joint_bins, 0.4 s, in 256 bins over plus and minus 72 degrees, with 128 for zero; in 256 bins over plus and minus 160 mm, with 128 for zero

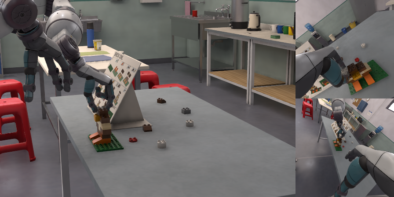R joints -16 58 61 123 -78 90 142, 383 -538 295, 1 0 -100, 66 75 0, 119, tips 21 -14 152, 30 130 154, 6 130 155. L joints 112 21 -113 117 42 -79 109, 608 -84 124, 2 0 -100, -100 -1 -2, 12, tips 21 -36 152, 23 -81 154, 9 -56 78. Torso joints 496. Base. Camera 298 -1832 554, 26 94 -22, 96 -27 -2

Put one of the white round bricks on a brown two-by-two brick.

128 128 128 128 128 128 128 255 128 128 128 128 128 128 128 128 128 129 128 129 129 129 127 128 0 126 145 135 124 111 135 128 128 128 128 128 128 128
